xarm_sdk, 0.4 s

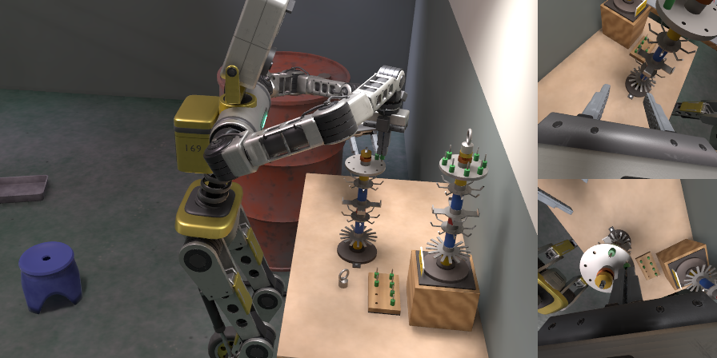R 440 -3 356, 0 0 -100, 97 -26 0, 2. L 405 158 248, 28 -67 -68, -92 -39 0, 56. Base. Camera 339 -1601 1205, -11 85 -52, 99 14 1
right.set_servo_cartesian([440.4, -3.3, 356.5, 179.8, 0.0, 75.2])
right.set_gripper_position(18)
left.set_servo_cartesian([405.4, 158.2, 247.6, -179.9, -46.8, -67.1])
left.set_gripper_position(436)
base.move(0.0, 0.0, 0.0)

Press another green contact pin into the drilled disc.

right.set_servo_cartesian([440.6, -4.3, 334.6, 179.8, 0.0, 75.2])
right.set_gripper_position(2)
left.set_servo_cartesian([405.4, 158.4, 247.8, -179.9, -46.8, -67.1])
base.move(-0.2, 0.0, 0.0)
